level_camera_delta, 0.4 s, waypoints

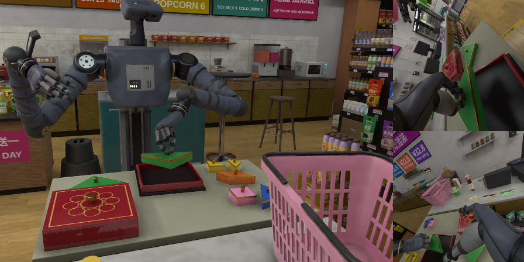R -401 138 1014, 84 50 21, 19 9 -98, 96, tips 15 -12 123, 23 106 124, 6 106 125, -10 40 66, -21 39 59. L -95 356 1088, 19 92 -35, 83 4 56, 3, tips 15 -35 124, 25 -51 126, 6 -56 125, -10 -43 56, -22 -42 51. Base. Camera 482, 0 25 97, 100 -2 0

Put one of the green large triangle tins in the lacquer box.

R500500500500500500500t500500500i500500500m500500500r500499500l500500500 L482512570500506500497t502483494i497508496m500508496r500500500l501501501
